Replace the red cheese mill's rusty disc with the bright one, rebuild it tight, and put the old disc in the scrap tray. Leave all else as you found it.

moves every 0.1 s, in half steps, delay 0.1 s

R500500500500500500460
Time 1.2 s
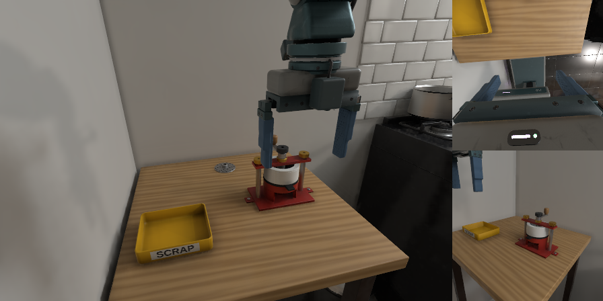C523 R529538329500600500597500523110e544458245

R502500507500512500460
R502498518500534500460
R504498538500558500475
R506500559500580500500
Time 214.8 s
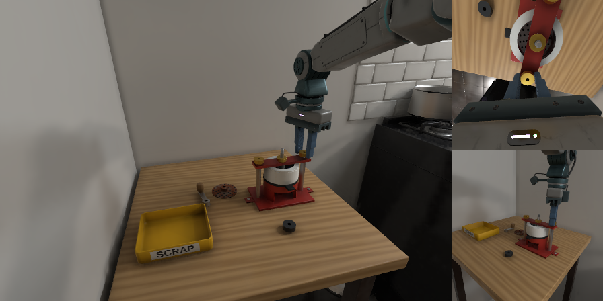C523 R551568397500600500447500585025e569488313

hold
R500500500500508500500
R500500500500548500500
R500500500500590500500
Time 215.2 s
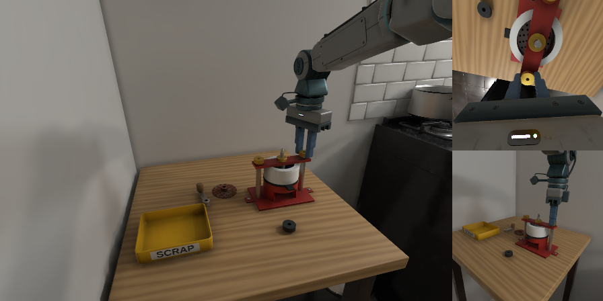C523 R551568397500600500458500591025e568487313

R500500500500614500500
R500500500500620500500
R501500499501622499500
R501500499501622499500
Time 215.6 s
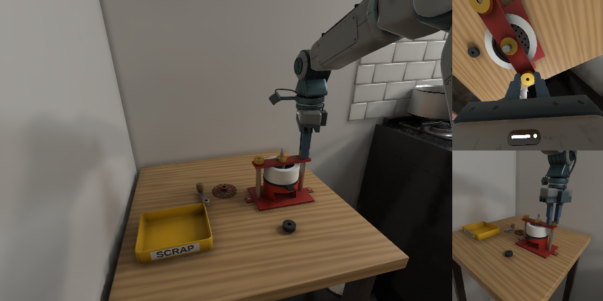C523 R551568397500600500538500592025e562485313

R501500499501622499500
R501500499500622500500
R500500497500622500500e476494500
R500500497500622497500
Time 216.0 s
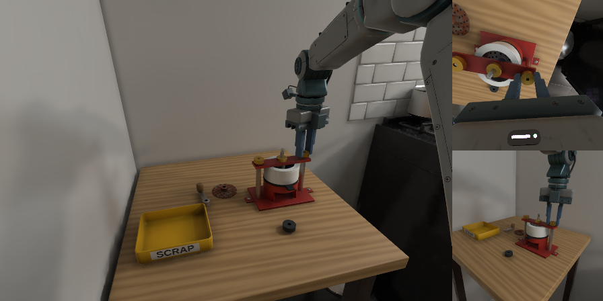C523 R551568397499600500595501531025e556483313

R500500497499620499500
R500500497499620499500
R500500497499622499500
R500500497499622499500
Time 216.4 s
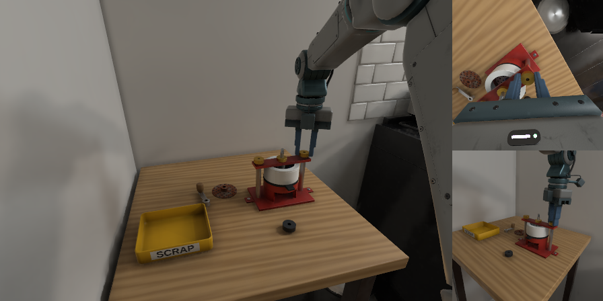C523 R551568397500600500586501448025e550483313

R499502499499622499500
R499502499499622499500
R499502499499620499500
R499502499499620499500e476502503
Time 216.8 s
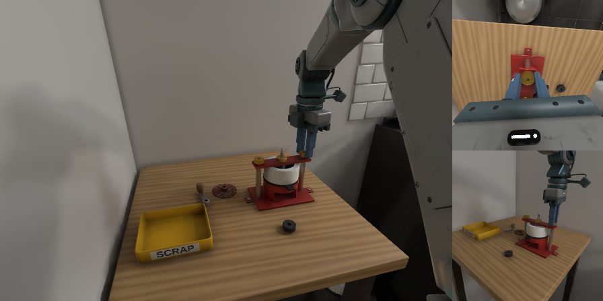C523 R552568397500600500517500401025e544483314

R497500500499622499500
R497500500500622500500
R499500501500620500500
R499500501500612500500
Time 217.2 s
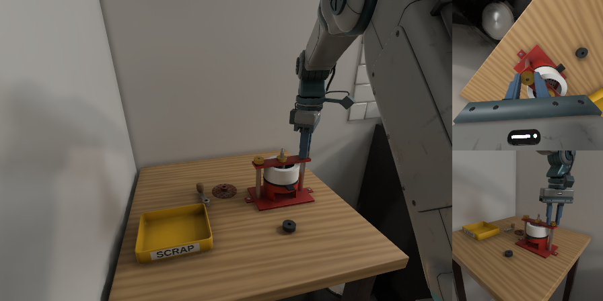C523 R552568397500600500437500423025e539483314

R499500501500574500500
R499500501500530500510
hold
hold
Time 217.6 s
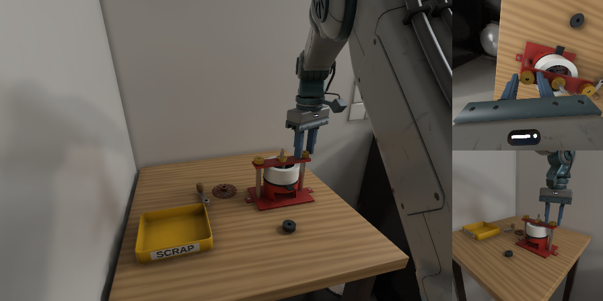C523 R551568397499600500415499447035e536484314

hold
R500500500499492499500
R500500500500452500500
R500500500500408500500
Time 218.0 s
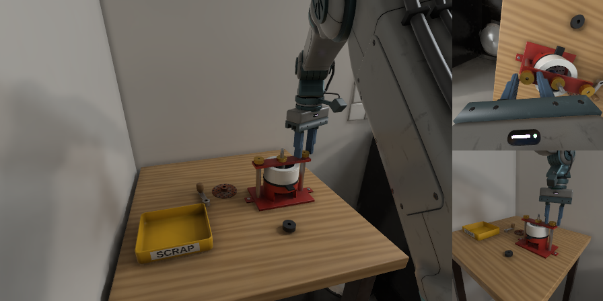C523 R551569397500600500428500430035e537484315

R503500500500384500500
R500500500500380500500
R500502500499380501500
R501500499499380501500
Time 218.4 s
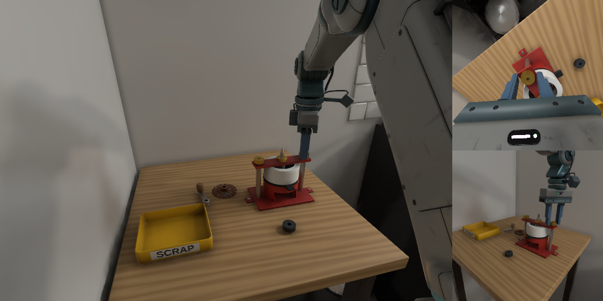C523 R551569397500600500494500400035e542483314

R501500499499378501500e535498497
R500500500500378500500
R500500500500378500500
R500500500499378501500
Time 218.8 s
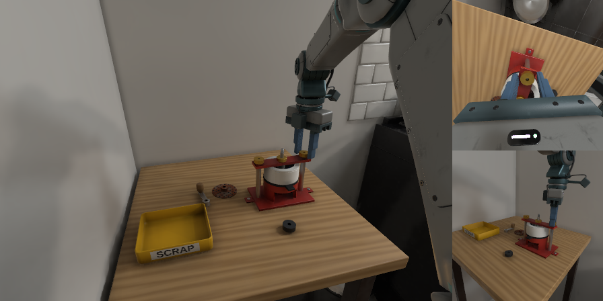C523 R551569397500600500572500430035e549483313

R500500500499380501500
R500500500499380501500
R499500499500378500500
R499500499500378500500
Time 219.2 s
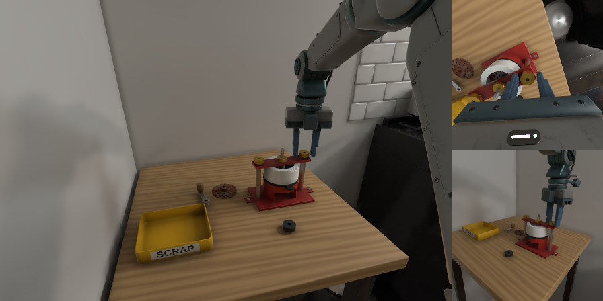C523 R551569397500600500600500509035e554483313

R500500500500380500500
R500500500499380501500e535510499
R500500500499378501500
R500498500499378501500
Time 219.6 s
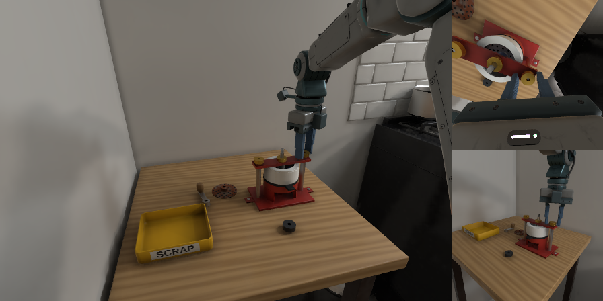C523 R551569397500600500558500581035e561485313

R497500500500378500500
R497500500500380500500
R500500500500380500500
R500500500499388501500
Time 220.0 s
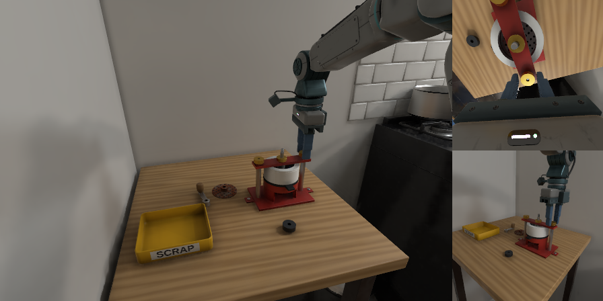C523 R551568397500600500477500597035e566487313

R500502500499426501500
R500500500
hold
hold
